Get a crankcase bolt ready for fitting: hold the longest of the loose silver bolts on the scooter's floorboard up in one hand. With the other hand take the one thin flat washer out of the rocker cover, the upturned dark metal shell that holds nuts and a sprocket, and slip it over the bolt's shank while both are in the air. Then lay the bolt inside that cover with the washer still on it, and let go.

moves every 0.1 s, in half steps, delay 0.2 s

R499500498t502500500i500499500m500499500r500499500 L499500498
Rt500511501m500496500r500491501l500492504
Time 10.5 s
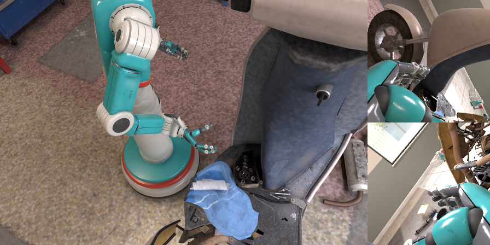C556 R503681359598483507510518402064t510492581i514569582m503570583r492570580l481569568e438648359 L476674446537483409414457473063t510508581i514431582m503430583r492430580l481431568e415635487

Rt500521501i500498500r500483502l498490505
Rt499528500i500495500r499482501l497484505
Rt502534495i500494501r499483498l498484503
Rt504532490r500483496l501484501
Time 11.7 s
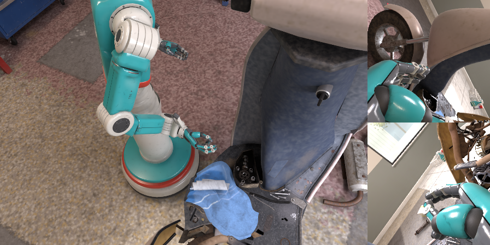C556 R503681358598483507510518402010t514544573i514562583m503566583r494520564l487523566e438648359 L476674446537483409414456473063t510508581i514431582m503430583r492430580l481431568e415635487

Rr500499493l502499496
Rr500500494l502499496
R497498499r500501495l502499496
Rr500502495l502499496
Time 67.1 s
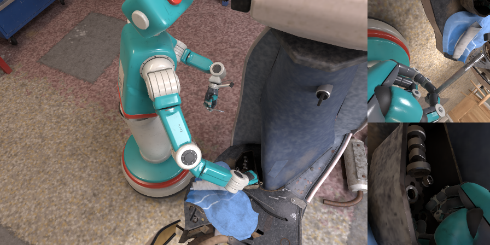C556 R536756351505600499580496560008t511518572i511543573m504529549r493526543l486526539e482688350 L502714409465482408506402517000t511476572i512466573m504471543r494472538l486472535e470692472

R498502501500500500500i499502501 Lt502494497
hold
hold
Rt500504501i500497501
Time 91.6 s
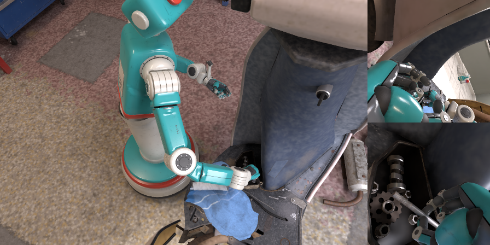C556 R535744352501600504576497565000t511524572i512534573m504529542r493528538l486528534e478681341 L516694410515475404414449499012t511484572i511454573m504471549r494474543l486474539e452696474

hold
R500504500501506502500
R501512502504512502500
R501520502507514503500
R498526501505512504500
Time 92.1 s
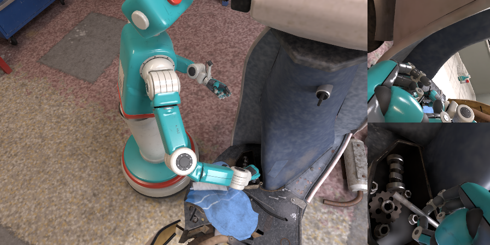C556 R535744352501600504577497563000t511524572i512534573m504529542r493528538l486528534e478681341 L516694410515475404414449499012t511484572i511454573m504471549r494474543l486474539e452696474

R498528501501508502500
R500526500
R500520500
R498512501
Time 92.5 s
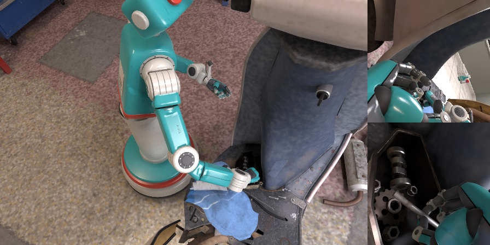C556 R536750352499600507582497556000t511524572i512534573m504529542r493528538l486528534e480685345 L516694410515475404414449499012t511484572i511454573m504471549r494474543l486474539e452696474

R498508501
R498506501t502506497i501496498
R498506501
R498504501
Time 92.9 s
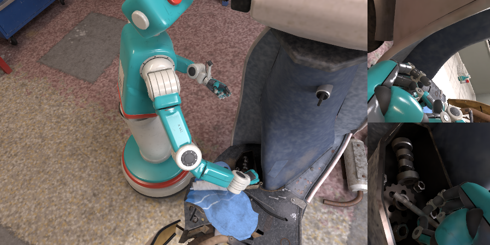C556 R536753352499600507583497556000t511524572i512534573m504529542r493528538l486528534e482687348 L516694410515475404414449499012t511484572i511454573m504471549r494474543l486474539e452696474

R498502501
R498502501
hold
hold
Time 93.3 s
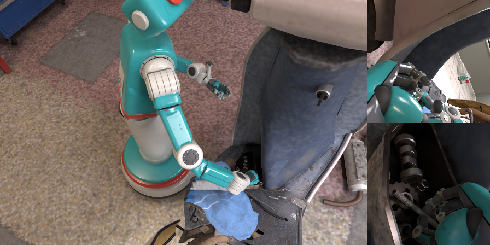C556 R536755352499600507583497556000t511524572i513535573m504529542r493528538l486528534e483688350 L516694410515475404414449499012t511484572i511454573m504471549r494474543l486474539e452696474

hold
Rt501502499i500498499
Rt500499500i500499500
Rt500498500i500502500
Rt500496500i500504500
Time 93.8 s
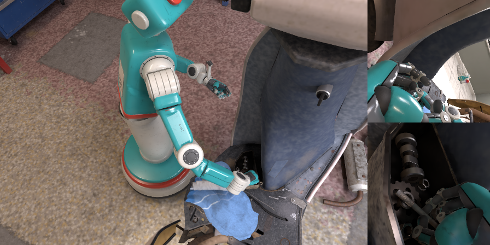C556 R536755352499600507583497556000t511524572i513535573m504529542r493528538l486528534e484688350 L516694410515475404414449499012t511484572i511454573m504471549r494474543l486474539e452696474

Rt500495501i500508500m500500502r500500501l500500501
Rt500496500i499506500m500500504r500498502l500499502
Rt500499500m500500504r500499504l501498503
Rt500501500m500500504l500499503
